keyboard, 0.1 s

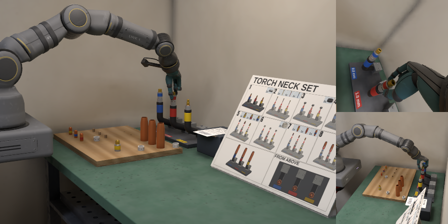R 22 236 1606, 0 100 2, 46 -2 89, 13, tips 11 22 104, 16 57 105, 6 37 59. Base. Camera 396, 0 18 98, 100 -1 0

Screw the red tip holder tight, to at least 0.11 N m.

> x8 thumb -1 2 0 index 1 -2 0
